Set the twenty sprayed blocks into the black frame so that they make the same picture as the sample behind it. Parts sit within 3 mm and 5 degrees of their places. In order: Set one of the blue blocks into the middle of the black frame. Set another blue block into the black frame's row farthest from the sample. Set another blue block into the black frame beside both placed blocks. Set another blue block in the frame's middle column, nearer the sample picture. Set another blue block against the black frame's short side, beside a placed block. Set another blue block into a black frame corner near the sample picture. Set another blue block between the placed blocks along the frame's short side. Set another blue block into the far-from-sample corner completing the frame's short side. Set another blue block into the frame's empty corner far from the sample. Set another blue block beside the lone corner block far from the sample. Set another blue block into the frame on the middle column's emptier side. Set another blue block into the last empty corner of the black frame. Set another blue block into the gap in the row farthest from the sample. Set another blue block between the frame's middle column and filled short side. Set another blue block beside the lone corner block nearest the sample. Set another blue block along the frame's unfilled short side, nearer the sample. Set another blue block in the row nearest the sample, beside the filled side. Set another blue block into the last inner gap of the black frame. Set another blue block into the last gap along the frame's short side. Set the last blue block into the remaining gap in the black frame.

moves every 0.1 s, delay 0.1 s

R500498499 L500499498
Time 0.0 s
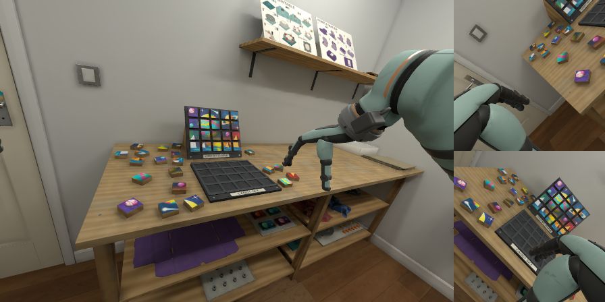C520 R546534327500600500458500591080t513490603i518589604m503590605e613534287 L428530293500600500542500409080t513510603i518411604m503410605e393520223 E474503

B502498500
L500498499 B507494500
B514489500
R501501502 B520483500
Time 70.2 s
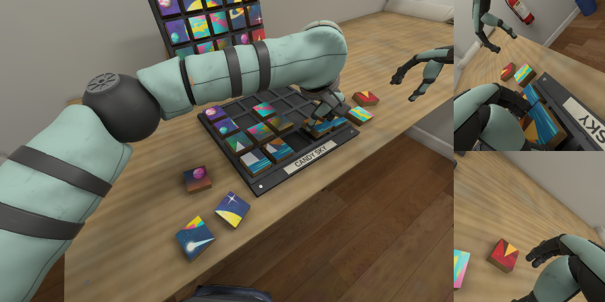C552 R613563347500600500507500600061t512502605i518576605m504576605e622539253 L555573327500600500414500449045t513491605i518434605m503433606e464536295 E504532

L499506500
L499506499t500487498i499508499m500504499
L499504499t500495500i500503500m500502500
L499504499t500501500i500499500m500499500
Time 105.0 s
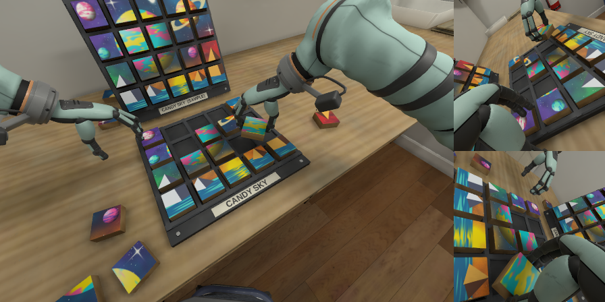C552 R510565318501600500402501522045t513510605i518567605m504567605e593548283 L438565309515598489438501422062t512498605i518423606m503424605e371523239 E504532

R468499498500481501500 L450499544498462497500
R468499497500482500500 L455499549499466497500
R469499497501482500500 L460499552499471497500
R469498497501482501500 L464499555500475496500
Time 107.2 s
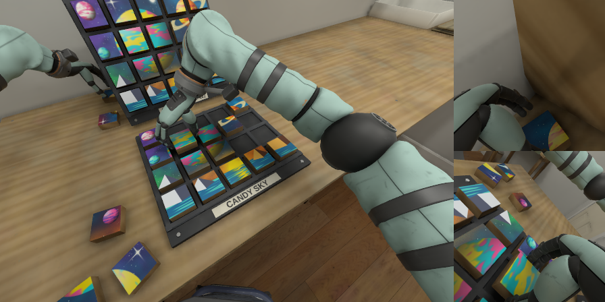C552 R472573315500600501414500449045t513510605i518567605m504567605e549549290 L399574375533594508522500403062t512498605i518423606m503424605e386539274 E504532

hold
R502499499
hold
L501498498
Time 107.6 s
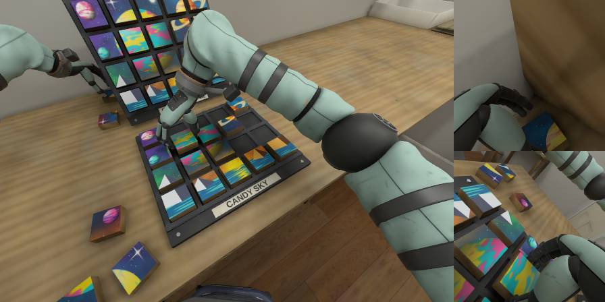C552 R473573316500600501414500449045t513510605i518567605m504567605e549550290 L400574375533594508522500403062t512498605i518423606m503424605e386539274 E504532

L501499498t500498500i500502500m500503500
R501501498 L501504498500498500500t500496500i500504500m500505500
R500505499 L501509498
R500506499 L501509499500498500500t500496500i500504500m500505500
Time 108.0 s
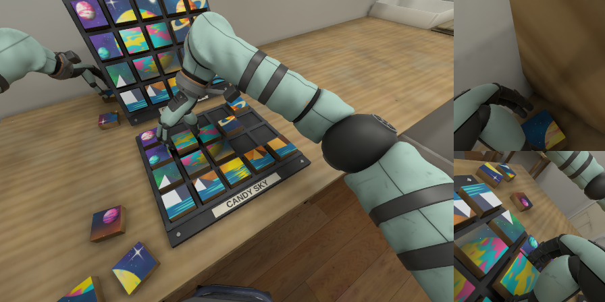C552 R473574316500600501414501449045t513510605i518567605m504567605e549551290 L400577375533594508524500403055t512495605i518427606m503428605e386540274 E504532

R501505498t501513498i500492499m500496499 L501506499t500496500i500504500m500505500
R501503498t500504500i500498500m500499500 L501502498i500504500m500505500
R501503499t500499500i500501500m500501500 L501500498t500496500i500504500m500505500
Rt500499500i500502500m500502500 Lt500501500i500504500m501500500
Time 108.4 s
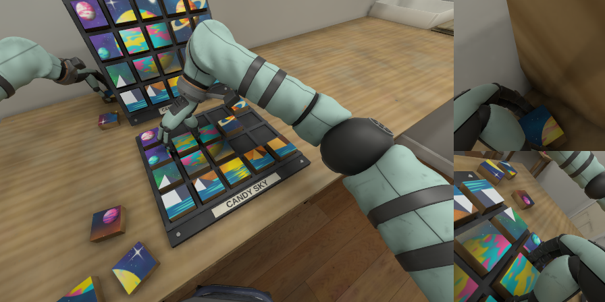C552 R473576316499600500414500449047t512508605i518568605m503568605e549552290 L400579375533594509525500403048t513492605i518431606m503432605e385540274 E504532

Rt500499500i500502500m500503500 Li500505500
Rt500499500i500502500 Lt500497500i500501500m500502500
R500500499 Lt501489499i499504499m500504499
R500497499t500498500m500504501 Lt501483499i499508499m500506499
R501492498 Lt501483498i499509499m500506499
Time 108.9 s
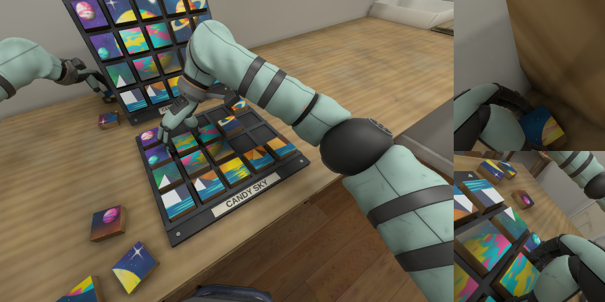C552 R473575316500600500414500449049t513507605i518570605m503568605e549551290 L400579375533594508525500403046t513491605i518433605m504433605e386541274 E504532

R501485498m500504501 L501494499t501482498i500511499m500507499
R501481498m500501500 L501488498m500508499
R504481498500501500500t500501500 L502480495501501500500i500511498
R509483497500504500500t500497500i500505500m500504500 L503475490501503500500
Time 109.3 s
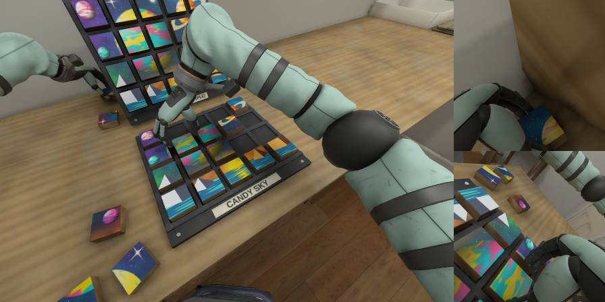C552 R473569315500600500414500450052t513506605i518570605m503572606e549547290 L400575374533594509525500403045t513491605i518434605m503434606e385539273 E504532

R517486495500509500500t500496500i500506500m500505500 L505475479500506500500e492489488
R525489494500514500500 L509477467500509500500e486485480
R536493491500519500500 L516482455500513500500
R543496489500523501500 L521488445499517500500
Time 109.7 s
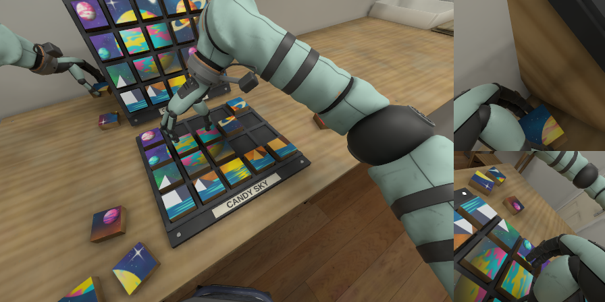C552 R484565313500600501405501469061t513503605i518576605m503576606e565547291 L404567361533594505512501401045t513491605i518434605m503434606e379533262 E504532

R548498488499526501500 L525494440499519499500
R550497488499527500500 L527497438499520499500
R550497488499528499500e555499480 L528498438499521499500t500482497m500507498
R550497488499528500500 L529499438499521499500
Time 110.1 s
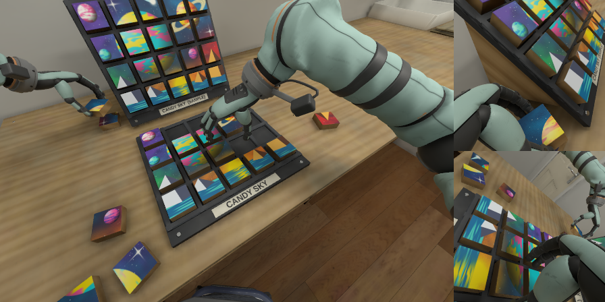C552 R505564309500600501400500510061t513502605i518576605m503576606e591548284 L415565335533594495482501402045t513491605i518434605m503434606e372526244 E504532

R551497489499528500500 L529501440499520500500
R551497489499528499500 L527503445499518500500
R549497489500526499500 L522508455499515499500
R544497490500524500500 L517512466499512499500
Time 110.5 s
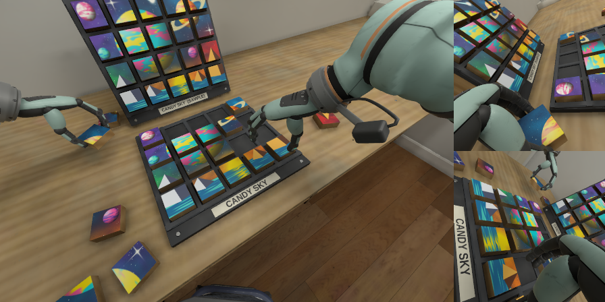C552 R526563304500600501413499549061t513502605i518576605m503576606e612542269 L426568311530594487457501410045t513491604i518434605m503434605e371519230 E504532

R536498492499520500500 L511515479499507499500
R527497494499515500500 L505515489499504499500
R517498496499510499500 L502512495499502500500
R509498498500505499500 L501508498
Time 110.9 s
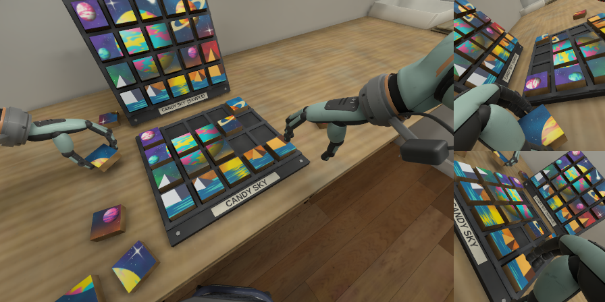C552 R539563301500600500428500569061t513502605i518576605m503576606e621538257 L429574305530594484451500413045t513491604i518434605m503434605e371518228 E504532

hold
hold
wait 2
L499499499
R500499499 L498499500
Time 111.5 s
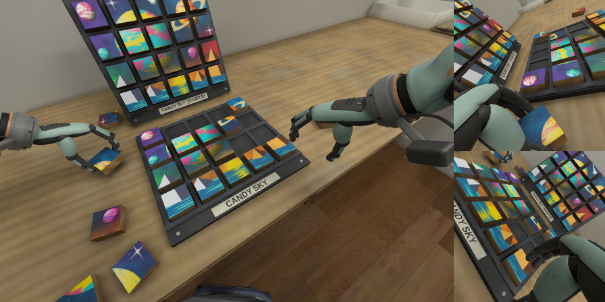C552 R540563301500600500428500570061t513502605i518576605m503576606e622537256 L429575305530594483451500413045t513491604i518434605m503434605e371519229 E504532

hold
R500499499
R500499499
hold
L501499499
L502503500500501500500
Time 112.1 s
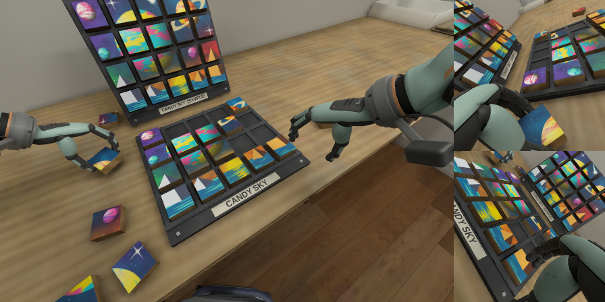C552 R539563301500600500428500570061t513502605i518576605m503576606e621538256 L428575305530594483451500413045t513491604i518434605m503434605e371519229 E504532

L502506500500502500500
L501507500t499482498i500510499
L500506500t499487499i500507499m500505499
L500503499t500496500i500502500m500502500
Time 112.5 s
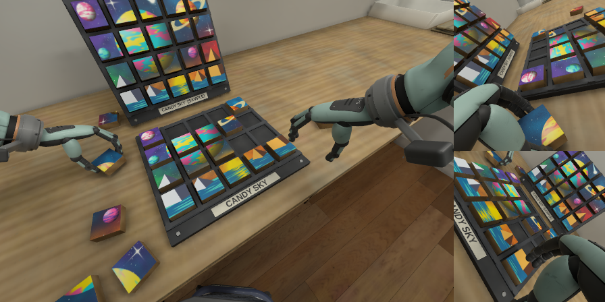C552 R539563301500600500428500570061t513502605i518576605m503576606e621537256 L429578306530594483449500414045t512491604i518434605m503434605e371520230 E504532

L501501498t501501500i500499500m500499500
Lt501501500i500498500m500499500
L500499499t501502500i500498500m500498500
Li500498500m500498500
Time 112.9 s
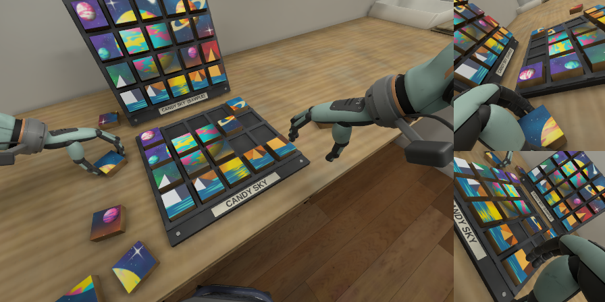C552 R539563301500600500428500570061t513502605i518576605m503576606e621538256 L429580306530594483449500414049t512493604i518432605m503432605e371520231 E504532

L500497499
L500493499i500498500m500498500
L500490499t500499500
L501489499t500498500
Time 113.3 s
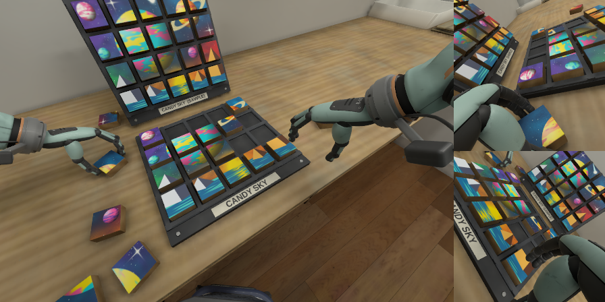C552 R539563301500600500428500570061t513502605i518576605m503576606e622537256 L429578306530594483449500414052t512494604i518430605m503430605e371520230 E504532

L501489499
L500484499501500502500
L501480498503500504500t500503500i500496500m500496500e499501497
L502481497505500509500t500505500i500494500m500494500
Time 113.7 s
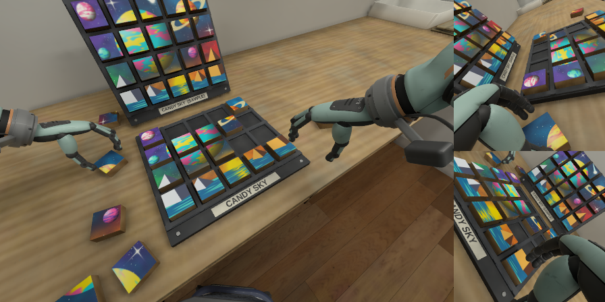C552 R539563301500600500428500570061t513502605i518576605m503576606e622537256 L429572306528595484449500414051t513493604i518429605m503429605e371519228 E504532

L502486497508499514500
L502494497509499515500
L502502497509499514500
L502509497506500510500
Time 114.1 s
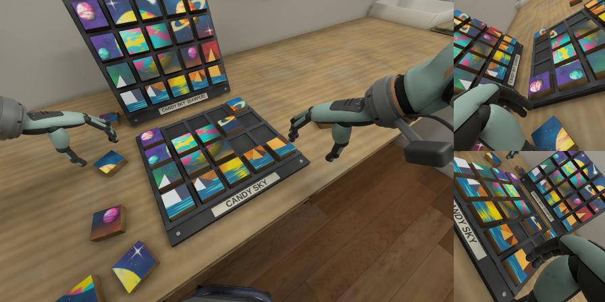C552 R539563301500600500428500570061t513502605i518576605m503576606e621538256 L429569305508600496450500413061t513497604i518424605m503424605e371518227 E504532

L501513498503500506500
L500511499
L500506499
L500502498
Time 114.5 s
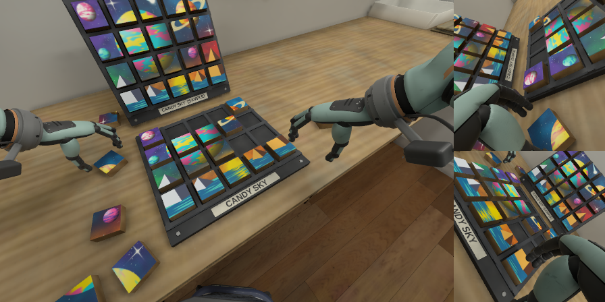C552 R539563301500600500428500570061t513502605i518576605m503576606e621538256 L429574305500600500451500413061t513498604i518424605m503424605e372518228 E504532

hold
hold
L500499499t500499500i500501500
L500505499t500495500i500505500m500505500
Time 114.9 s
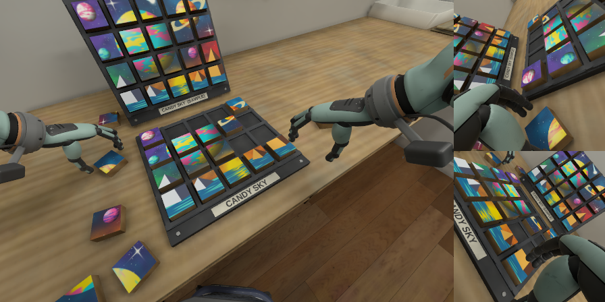C552 R539563301500600500428500570061t513502605i518576605m503576606e621538256 L429575305500600500451500413061t513498604i518424605m503424605e371518228 E504532

L500511499500501500500
L501510499t500495500i500505500m500505500
L501506499t500495500i500505500m500505500
L500503499i500505500m500505500
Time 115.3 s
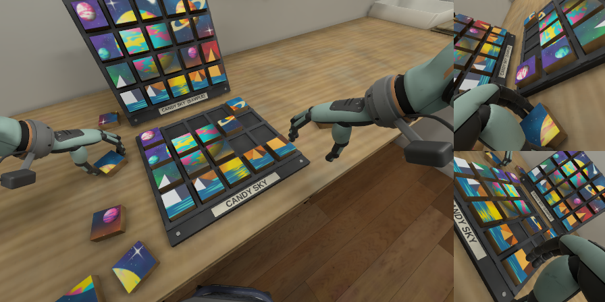C552 R539563301500600500428500570061t513502605i518576605m503576606e622538256 L429579305500600500450500414049t513492604i518430605m503430605e371519229 E504532

Lt500496500i500505500m500505500
Lt500497500i500502500m500501500
Lt500490499i500505499m500502499
Lt501484498i499509499m500504499
Lt501483498i499510499m500505499
L500499499t501482498i499512499m500507499
Li500512499
L500495499
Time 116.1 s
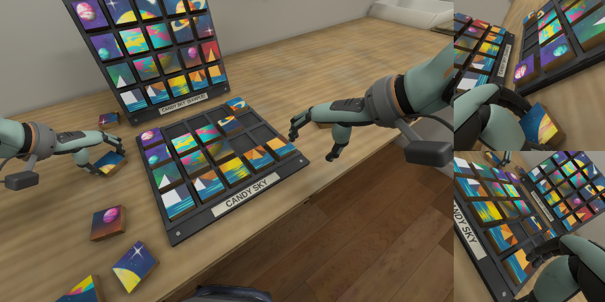C552 R539563301500600500428500570061t513502605i518576605m503576606e621538256 L429580305500600500450500414045t513490605i518432605m503432605e371519230 E504532

L501490499
L503482501
L507475504500499500500
L517474509500497500500
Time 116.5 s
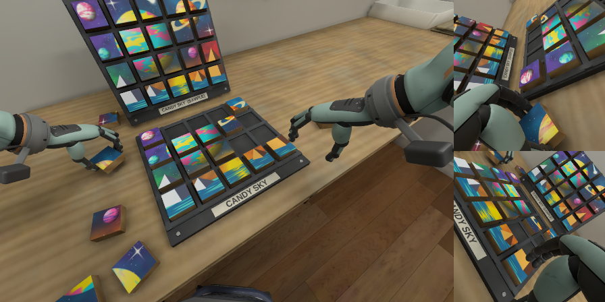C552 R539563301500600500428500570061t513502605i518576605m503576606e622538256 L431573306500600500450500413045t513490605i518433605m503432605e371519230 E504532

L527477516500496500500
L538483525500492500500
L547489530500488500500e518528576
L553494533501483500500e535522581
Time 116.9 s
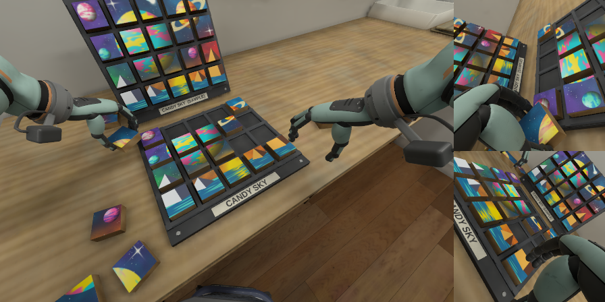C552 R539563301500600500428500570061t513502605i518576605m503576606e622538256 L446566317500600499461499408045t513490605i518433605m503432605e375529255 E504532

L557496534501478501500
L558498535501473500500
L558499535502469500500
L555501533501466501500
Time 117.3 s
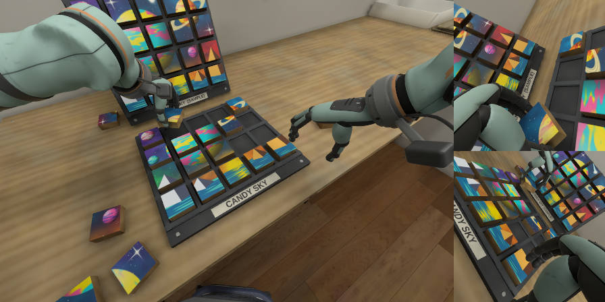C552 R539563301500600500428500570061t513502605i518576605m503576606e621537256 L471565332500600499500499400045t513490605i518433605m503432605e400530285 E504532

L550502530501466501500
L540505524502470500500
L529509518502476500500
L517511511501484500500
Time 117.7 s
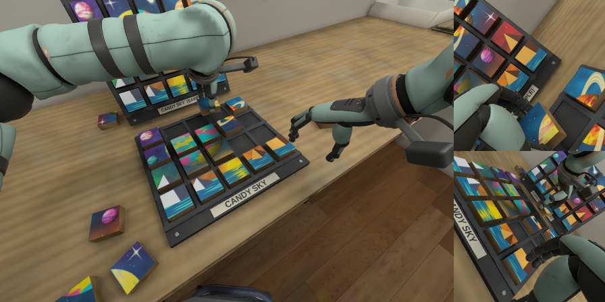C552 R539563301500600500428500570061t513502605i518576605m503576606e621537256 L489568344500600499544499410045t513490605i518433605m503432605e429525296 E504532

L508511505501492500500
L502509501501497500500
L499506500
L498503499
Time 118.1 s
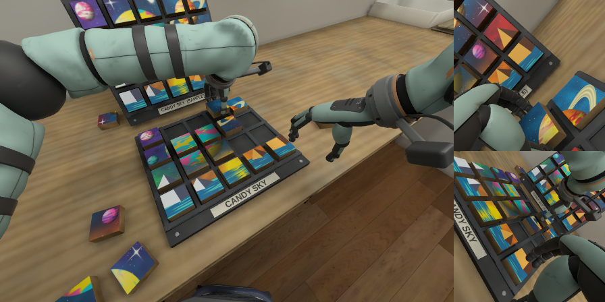C552 R539563301500600500428500570061t513502605i518576605m503576606e621537256 L492572346499600500551500414045t513490605i518433605m503432605e434526297 E504532

hold
hold
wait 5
L499501499
L499503499
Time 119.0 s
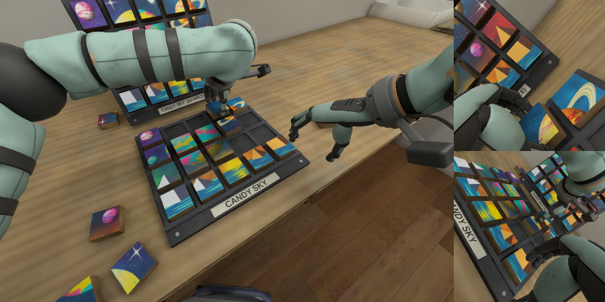C552 R539563301500600500428500570061t513502605i518576605m503576606e621537256 L492573346499600500551500414045t513490605i518433605m503432605e434526297 E504532

L499505499
L499505499t501486498i500508499m500505499
L499504498t500495500i500503500m500502500
L499502498t500501500i500499500m500499500
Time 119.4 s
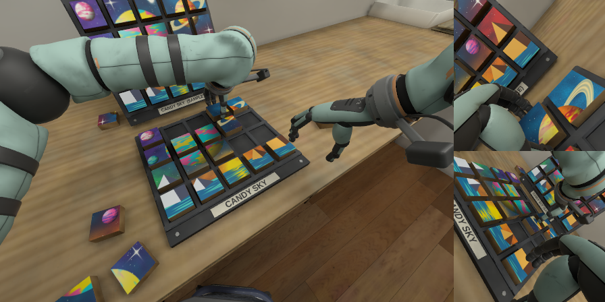C552 R539563301500600500428500570061t513502605i518576605m503576606e621537256 L491576346499600500551500414045t513490605i518432605m503432605e434528297 E504532

Lt500501500i500499500m500499500
Lt500502500i500498500m500498500
L500498499i500498500m500498500
L500496499t500502500
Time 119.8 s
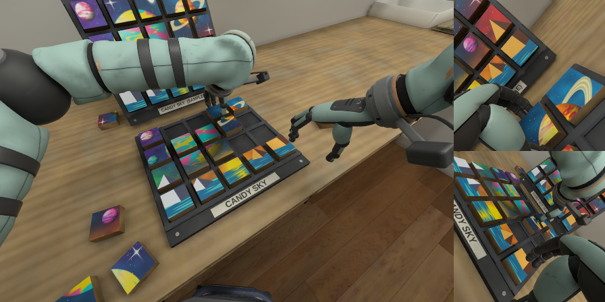C552 R539563301500600500428500570061t513502605i518576605m503576606e621537256 L491576346499600500551500414049t512492605i518430605m503430605e434528297 E504532

L499493499
L499490499
L499486499
L499482498t500499500
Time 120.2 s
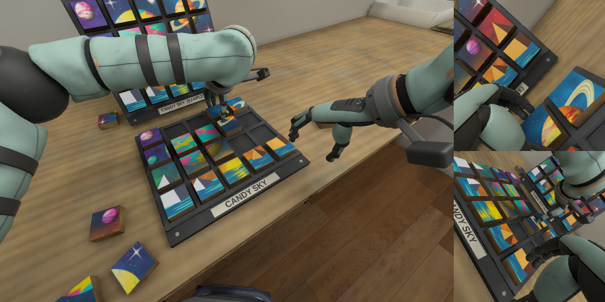C552 R539563301500600500428500570061t513502605i518576605m503576606e621537256 L491573346500600500551500414052t512493605i518429605m503429605e434526297 E504532

L496482496
L492484494t500503500i500496500m500496500
L484487488t500505500i500494500m500495500
L475491481500501500500
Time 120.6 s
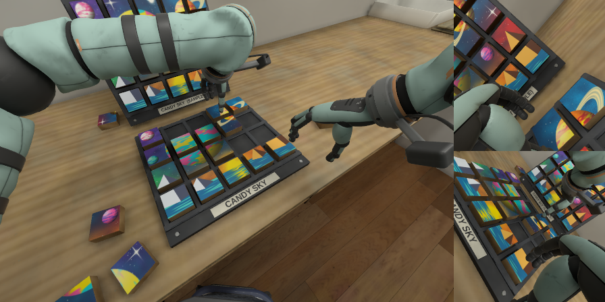C552 R539563301500600500428500570061t513502605i518576605m503576606e621537256 L490567345500600500551500414052t512493605i518428605m503428605e432523296 E504532

L463494474500502500500
L454497469499502500500e451499484
L448498467499503500500e446501478
L444499467499503500500e444503471
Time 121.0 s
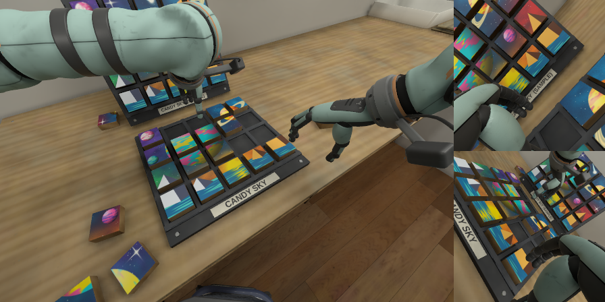C552 R539563301500600500428500570061t513502605i518576605m503576606e621537256 L472565333500600501548501412061t512498605i518424605m503424605e409519287 E504532

L442499470499502500500
L440498475499502500500
L438499482499503501500
L437499490499503501500
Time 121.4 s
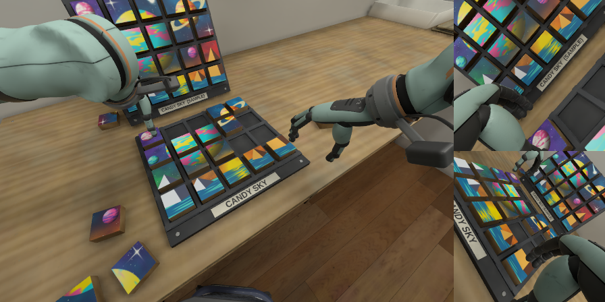C552 R539563301500600500428500570061t513502605i518576605m503576606e621537256 L447565321501600500544500410061t512498605i518424605m503424605e385522268 E504532

L439499504499503500500
L443499518500503500500
L452501532
L464503540500501501500
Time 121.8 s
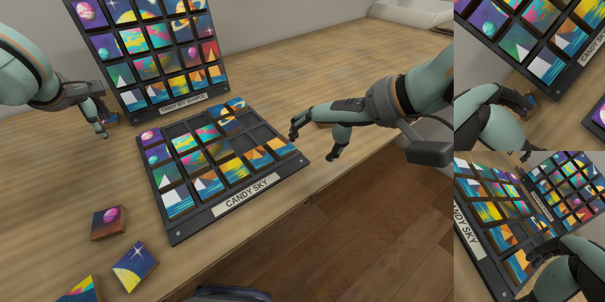C552 R539563301500600500428500570061t513502605i518576605m503576606e622538256 L421565326501600500540499408061t512498605i518424605m503424605e375525253 E504532

L477508539
L487512532
L493513521
L498513510
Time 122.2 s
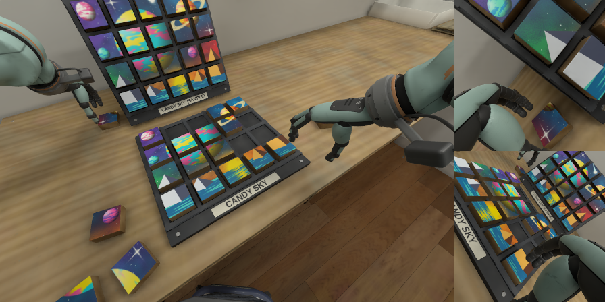C552 R539563301500600500428500570061t513502605i518576605m503576606e621537256 L411570341500600499539499408061t512498605i518423605m503424605e377528258 E504532

L500510504
L501507500501501500500
L501503499
hold
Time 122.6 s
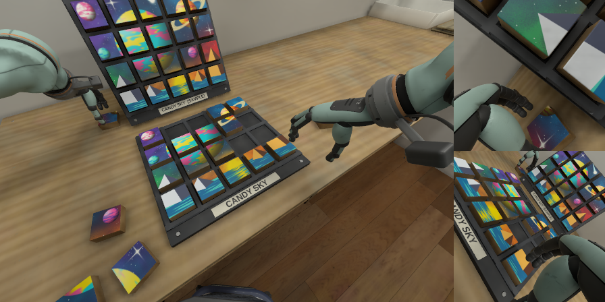C552 R539563301500600500428500570061t513502605i518576605m503576606e622537256 L411574343500600500538500408061t512498605i518423605m503424605e377529259 E504532

hold
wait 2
L502498499
hold
hold
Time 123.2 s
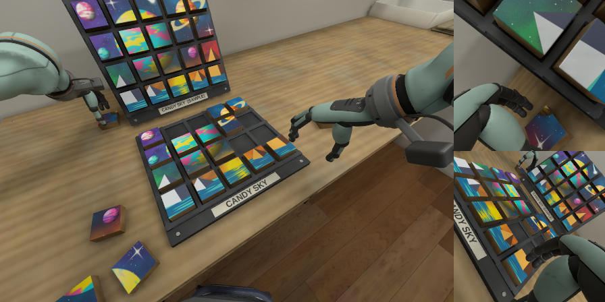C552 R539563301500600500428500570061t513502605i518576605m503576606e621537256 L411575343500600500538500408061t512498605i518423605m503424605e377529259 E504532

hold
L501505499t500496500i500504500m501505500
L500511500
L500510500t500496500i500504500m500505500
L500506499t500496500i500505500m500505500
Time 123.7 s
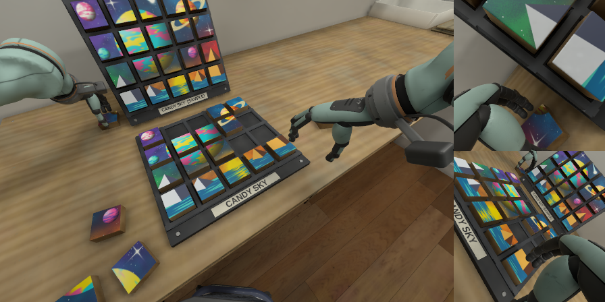C552 R539563301500600500428500570061t513502605i518576605m503576606e621537256 L411578343500600500538500408055t513495605i518427605m504428605e377530260 E504532

L500502499t500496500i500505500m500505500
L500500499t500496500i500505500m500505500
Lt500501500i500505500m500501500
Lt500501500i500501500
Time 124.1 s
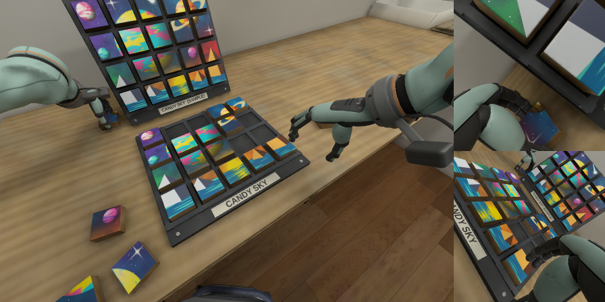C552 R539563301500600500428500570061t513502605i518576605m503576606e621537256 L411580343500600500538500408048t513493605i518433606m504432606e377531260 E504532

Lt500493499i500503499m500503499
Lt501485499i499507499m500505499
L501499499t501482498i499509499m500506499
hold
L500495499t501483498i500511499m500508499
L500489498500501500500
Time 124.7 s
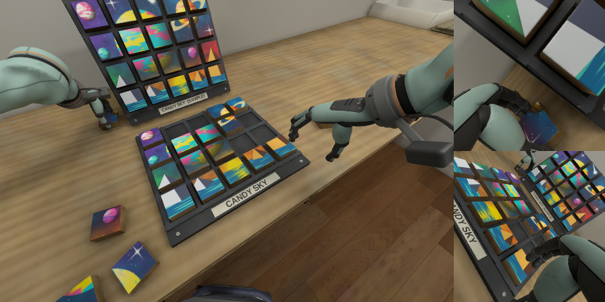C552 R539563301500600500428500570061t513502605i518576605m503576606e621537256 L411580343500600500538500408045t513491604i517433605m503433605e377531260 E504532

L500481496500502500500
L499475492500504500500
L498473484500510500500
L496475474500516500500
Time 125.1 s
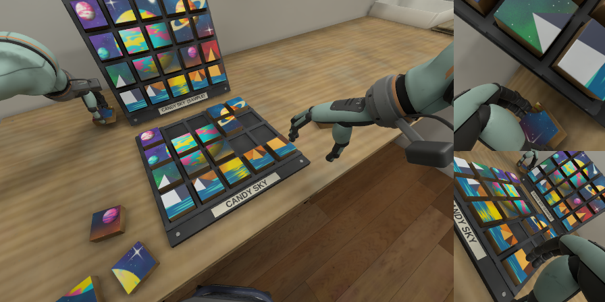C552 R539563301500600500428500570061t513502605i518576605m503576606e621537256 L411571341500600500533500406045t513491605i518434605m503434606e375527255 E504532

L494480462500522500500
L492485453500525500500
L491491448500525500500
L491494446500522500500e497490442
